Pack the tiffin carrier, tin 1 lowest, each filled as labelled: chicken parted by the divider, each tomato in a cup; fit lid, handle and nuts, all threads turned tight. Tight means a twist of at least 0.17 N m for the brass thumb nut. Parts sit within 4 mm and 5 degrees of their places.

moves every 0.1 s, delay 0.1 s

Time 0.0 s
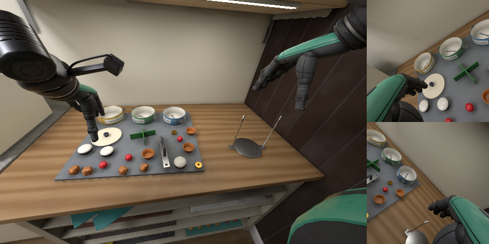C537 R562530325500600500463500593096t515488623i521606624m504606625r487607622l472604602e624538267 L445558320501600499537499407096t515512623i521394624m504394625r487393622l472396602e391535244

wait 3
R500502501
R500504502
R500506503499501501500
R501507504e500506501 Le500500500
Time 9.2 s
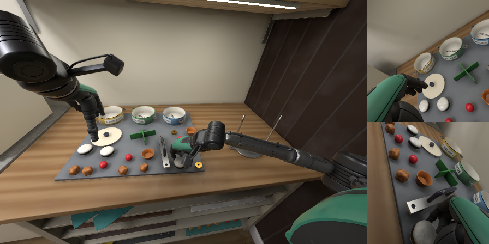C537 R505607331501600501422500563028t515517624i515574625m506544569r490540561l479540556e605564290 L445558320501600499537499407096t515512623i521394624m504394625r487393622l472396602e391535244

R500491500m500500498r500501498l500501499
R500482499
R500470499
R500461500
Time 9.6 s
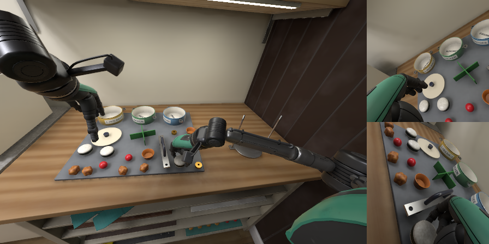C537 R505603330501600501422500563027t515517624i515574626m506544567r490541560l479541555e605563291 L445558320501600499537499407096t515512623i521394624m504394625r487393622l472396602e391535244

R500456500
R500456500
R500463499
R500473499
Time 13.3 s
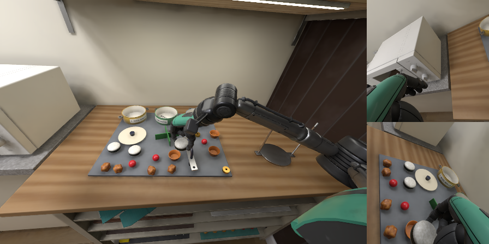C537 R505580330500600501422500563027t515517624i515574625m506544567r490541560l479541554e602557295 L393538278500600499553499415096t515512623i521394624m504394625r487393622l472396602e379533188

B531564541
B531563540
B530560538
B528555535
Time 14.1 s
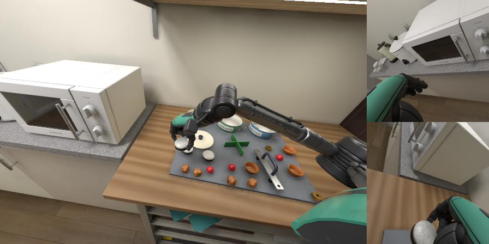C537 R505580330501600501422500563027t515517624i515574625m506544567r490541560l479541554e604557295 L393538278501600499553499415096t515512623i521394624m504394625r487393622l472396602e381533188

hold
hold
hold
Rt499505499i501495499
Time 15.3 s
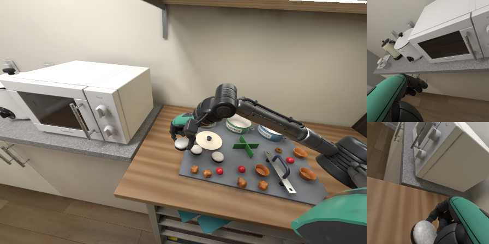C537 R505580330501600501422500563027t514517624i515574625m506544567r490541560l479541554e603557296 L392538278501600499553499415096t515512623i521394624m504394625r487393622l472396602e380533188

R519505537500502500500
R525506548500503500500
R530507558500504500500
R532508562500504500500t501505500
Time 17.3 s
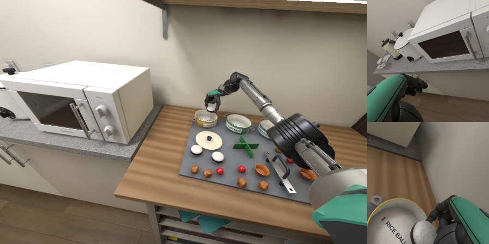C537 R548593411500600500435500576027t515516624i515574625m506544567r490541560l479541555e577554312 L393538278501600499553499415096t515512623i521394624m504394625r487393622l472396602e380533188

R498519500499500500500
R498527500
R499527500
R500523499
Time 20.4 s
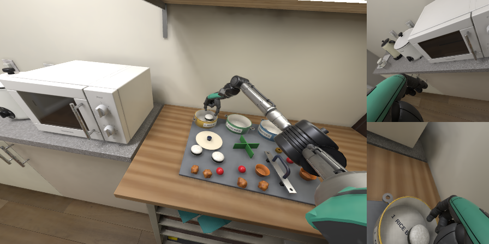C537 R547593404500600500432500574035t515512625i515581625m506544574r491540566l478539559e582556309 L393538278501600499553499415096t515512623i521394624m504394625r487393622l472396602e380533188

R499500429499488500500
R498501428499488501500
R498502428499489501500
R497502428498489501500
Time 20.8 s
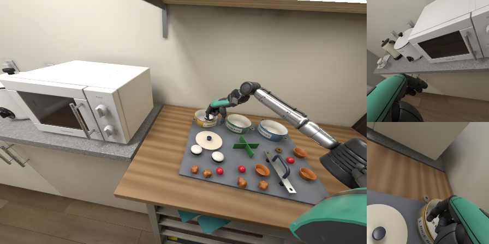C537 R546591378501600502422499563035t515512625i515581625m506544574r491540566l478539559e604557294 L393538278501600499553499415096t515512623i521394624m504394625r487393622l472396602e380533188

R497502427498488501500
R497502429499488501500
R498504436499489501500e517435466
R499508446499491500500
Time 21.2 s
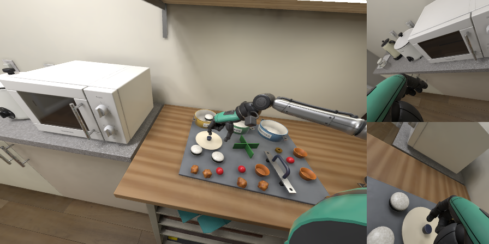C537 R545592351501600503413499549035t515512625i515581625m506544574r491540566l478539559e619538278 L393538278501600499553499415096t515512623i521394624m504394625r487393622l472396602e380533188

R499514466499494501500
R500518483
R500514495
hold
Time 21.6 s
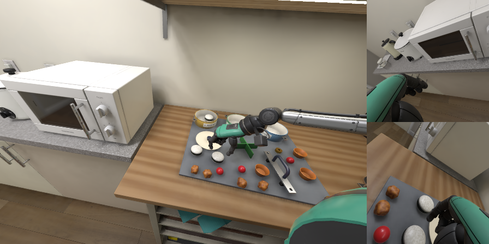C537 R545598339500600502410499543035t515512625i515581625m506544574r491540566l478539559e621525271 L392538278501600499553499415096t515512623i521394624m504394625r487393622l472396602e380533188

hold
hold
R500506500t500497500i500503500
R500512501499501499500t500496500i500504500
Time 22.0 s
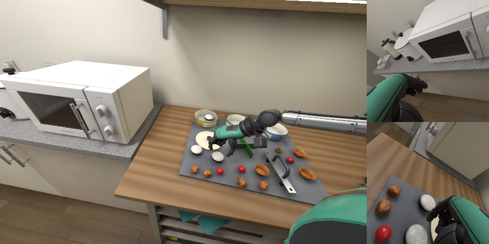C537 R545598339500600502410499543035t515512625i515581625m506544574r491540566l478539559e621525271 L392538278501600499553499415096t515512623i521394624m504394625r487393622l472396602e380533188

R500517501
R500516501
R500513500
R500509500
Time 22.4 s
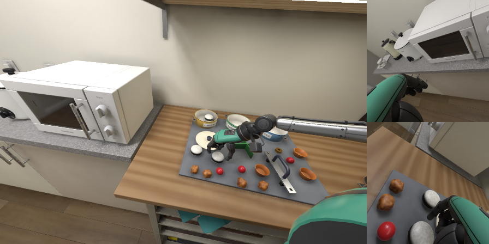C537 R545605339501600501410501544041t515509625i515585625m506544574r491540566l478539559e621529273 L393538278501600499553499415096t515512623i521394624m504394625r487393622l472396602e380533188

R500505499
hold
R500500500
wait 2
Rt500506500i500494500
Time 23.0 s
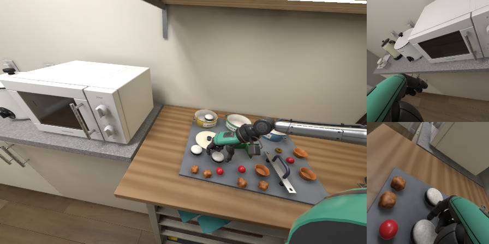C537 R545607339501600501410501544041t515509625i515585625m506544574r491540566l478539559e621529273 L392538278501600499553499415096t515512623i521394624m504394625r487393622l472396602e380533188

Rt500511500i500488500
Rt500512500i500488500
Rt500510500i500493500
Rt501500500i501498500
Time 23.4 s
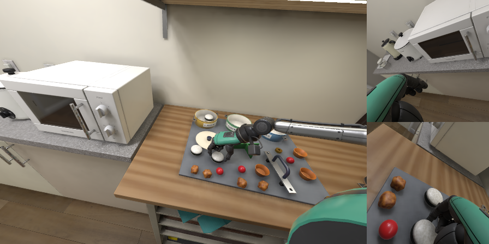C537 R545607339501600501410501544029t514516625i515576626m506544574r491540566l478539559e621529273 L392538278501600499553499415096t515512623i521394624m504394625r487393622l472396602e380533188

Rt501501499i501495499m500500498r500500498l501500499
Rm500500497r500500497l501500497
Rt500506499i500493499m500500497
Ri500495500m500500497r500500497
Rm500500497l500501498
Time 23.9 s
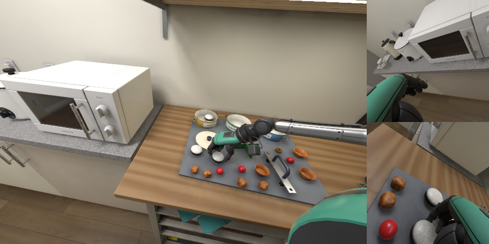C537 R545607339501600501410501544029t515516624i515574625m506544571r491540563l479539556e621529273 L393538278501600499553499415096t515512623i521394624m504394625r487393622l472396602e380533188

Rm500500497r499501498
R500498500r499501498
R500489502
R499479506500502500500
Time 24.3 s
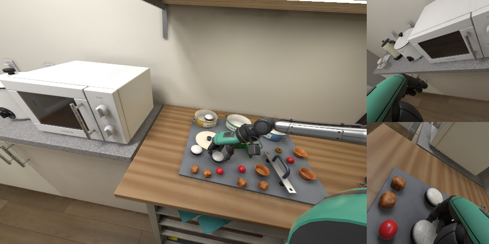C537 R545607339501600501410501544028t515516624i515574626m506544568r490541561l479540555e621529273 L393538278501600499553499415096t515512623i521394624m504394625r487393622l472396602e380533188

R497471519500512500500
R495470533500522500500
R493472545500529500500
R492477552500533500500
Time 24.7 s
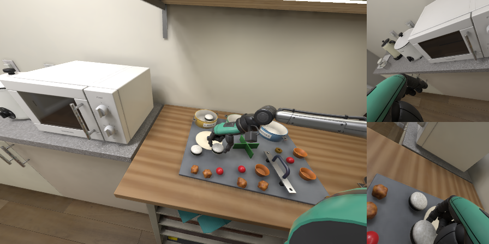C537 R544597346501600501417500556028t515517624i515574626m506544568r490541561l479540555e621531274 L392538278501600499553499415096t515512623i521394624m504394625r487393622l472396602e380533189

R491484557500535500500
R491491559501535500500
R490497559501534500500
R490500560501534500500
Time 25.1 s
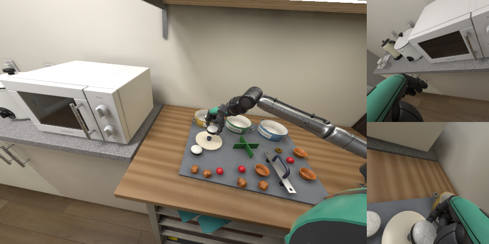C537 R541590367500600500451500587027t515517624i515574626m506544568r490541561l479540555e612553286 L392538278501600499553499415096t515512623i521394624m504394625r487393622l472396602e380533188

R489503560501534499500
R489503559501534499500e442511538
R489503557501533499500e441501535
R491502553501530499500
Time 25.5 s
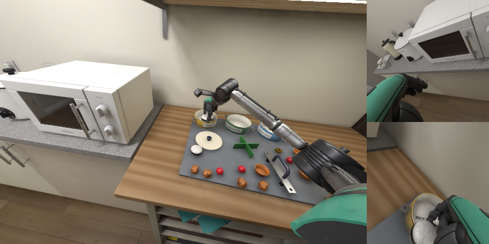C537 R537592390499600499496501600027t515517624i515574626m506544568r490541561l479540555e590564302 L393538278501600499553499415096t515512623i521394624m504394625r487393622l472396602e380533188

R492502541501524499500
R495501529501517499500
R498500515501509499500
hold
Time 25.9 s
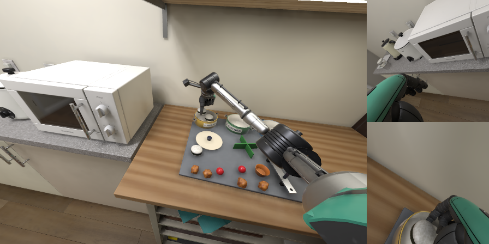C537 R534593406499600498530502595027t515517624i515574626m506544568r490541561l479540555e570561311 L393538278501600499553499415096t515512623i521394624m504394625r487393622l472396602e380533188

hold
R500500500
hold
hold
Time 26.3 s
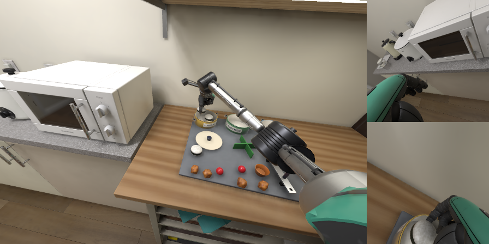C537 R534593408499600499533501594027t515517624i515574626m506544568r490541561l479540555e568560312 L393538278501600499553499415096t515512623i521394624m504394625r487393622l472396602e380533188

R499509500
R498519500
R499527500
R499526501
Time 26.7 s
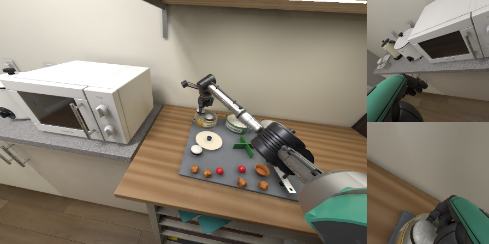C537 R534597408499600499533501594027t515517624i515574626m506544568r490541561l479540555e568562312 L393538278501600499553499415096t515512623i521394624m504394625r487393622l472396602e380533188

R500523500
R500516500
R500508499
hold
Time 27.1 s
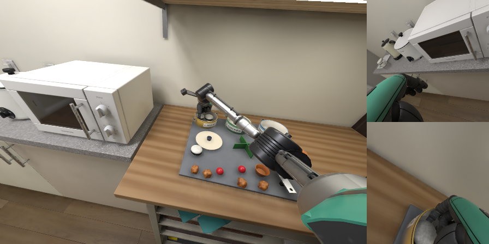C537 R534606408500600499533501594027t515517624i515574626m506544568r490541561l479540555e567565311 L393538278501600499553499415096t515512623i521394624m504394625r487393622l472396602e380533188

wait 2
R500500500t500502500i500497500
Rt501500500i500499500
Rt500499500i500501500
Rt500498500i500502500
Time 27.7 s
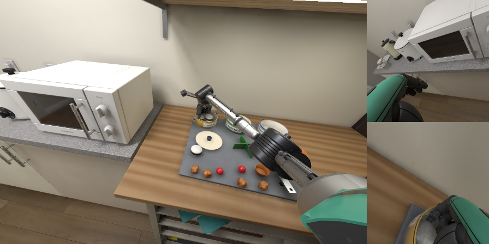C537 R534607408500600499533501594029t515516624i515575626m506544568r490541561l479540555e567565311 L393538278501600499553499415096t515512623i521394624m504394625r487393622l472396602e380533188

Rt499498500i500503500
Rt500497500i500503500
Rt500497500i500505500m500500502r500500502l500500502
Rt500498500m500500504r500499503
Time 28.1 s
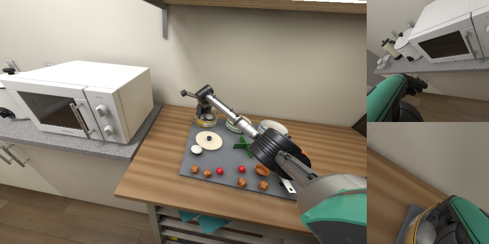C537 R534607408500600499533501594033t515513624i515578626m506544568r490541561l479540555e567565311 L393538278501600499553499415096t515512623i521394624m504394625r487393622l472396602e380533188

Rm500500505r500500504
Ri500502499m500500504r500500502l500500502
Rr500500502
Rr500500502
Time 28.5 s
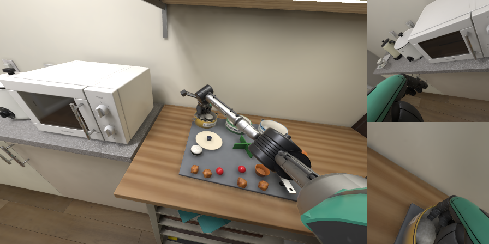C537 R534607408500600499533501594035t515512624i515581625m506544573r490540564l478540557e567565311 L393538278501600499553499415096t515512623i521394624m504394625r487393622l472396602e380533188

Rm500500501
Rl500499501
hold
R500498500i500499500
R500489499l501500501
R500478497l501500501
